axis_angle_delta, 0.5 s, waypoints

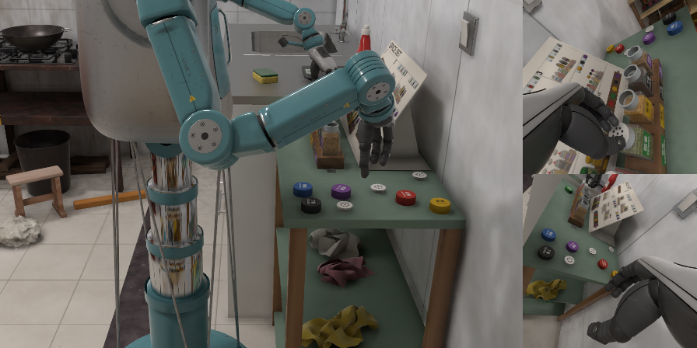R 422 -309 213, 0 0 -100, 50 86 0, 54, tips 15 12 124, 21 81 126, 4 81 125. L 406 385 138, 0 0 -100, -64 77 0, 18, tips 15 -31 124, 21 -63 125, 4 -64 125. Base. Camera 187 -1385 680, 2 91 -41, 100 -2 1

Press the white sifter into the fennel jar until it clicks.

right position: 0.0 0.0 0.0; gripper: 5.3; thumb: 0.0 0.1 0.0; index: 0.0 0.0 0.0; middle: 0.0 0.0 0.0
left position: 0.0 0.0 -1.0; rotation: 0.62 -0.75 -0.24 0.6; gripper: 1.8; thumb: -0.1 0.0 0.0; index: 0.0 -0.1 0.0; middle: 0.0 0.2 0.0
base: 0.0 0.0 0.0
